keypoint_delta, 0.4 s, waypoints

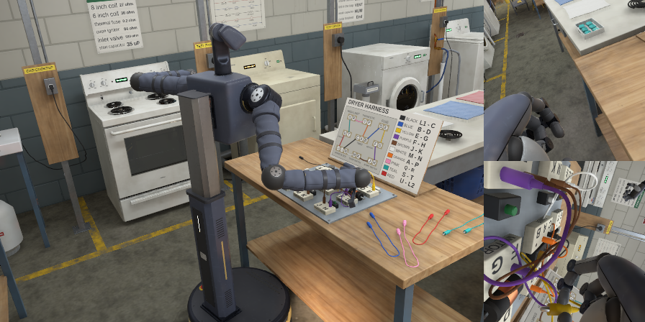R 399 762 1567, 57 45 69, -76 -4 65, 0, tips 15 35 106, 24 54 108, 7 46 62, -10 44 56, -22 42 51. L -184 594 2271, 17 94 -29, -86 0 -52, 13, tips 17 -27 106, 18 -67 108, 6 -44 74, -10 -40 66, -21 -39 60. Base. Camera 865, -3 38 92, 100 8 0

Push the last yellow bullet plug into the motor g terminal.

R502519503502500499502501499t503512493i496490494m500499500r500500500l500500500 L500500500504500502496500498t500500500i500500500m500500500r500500499l501500499 B500500500
